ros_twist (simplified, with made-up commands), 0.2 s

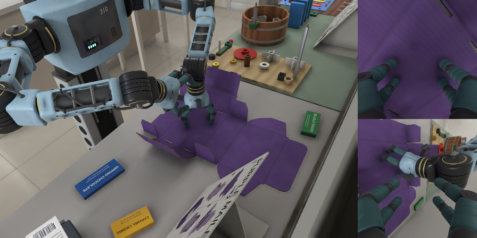R 498 -33 1006, -3 80 -60, -2 60 80, 55, tips 19 -36 131, 19 35 131, -19 36 131, -19 -36 131. L 475 59 817, 0 0 -100, 70 71 0, 68, tips 19 43 131, 19 -41 131, -19 -40 131, -19 47 131. Base. Camera 903 -520 1486, -49 55 -67, 79 61 -8

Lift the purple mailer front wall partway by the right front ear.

right_twist: {linear: {x: -0.123, y: -0.053, z: -0.107}, angular: {x: -1.02, y: -0.03, z: 0.04}}
right_gripper: {position: 0.033}
right_thumb: {thumb_x: 0.000, thumb_y: 0.061, thumb_z: 0.001}
right_index: {index_x: 0.000, index_y: -0.062, index_z: 0.000}
right_middle: {middle_x: 0.000, middle_y: -0.062, middle_z: 0.000}
right_ring: {ring_x: 0.000, ring_y: 0.058, ring_z: -0.002}
left_twist: {linear: {x: 0.000, y: 0.000, z: 0.000}, angular: {x: 0.00, y: 0.00, z: 0.00}}
left_gripper: {position: 0.077}
left_thumb: {thumb_x: 0.000, thumb_y: 0.000, thumb_z: 0.000}
left_index: {index_x: 0.000, index_y: 0.000, index_z: 0.000}
left_middle: {middle_x: 0.000, middle_y: 0.000, middle_z: 0.000}
left_ring: {ring_x: 0.000, ring_y: 0.000, ring_z: 0.000}
cmd_vel: {linear: {x: 0.000, y: 0.000}, angular: {z: 0.00}}
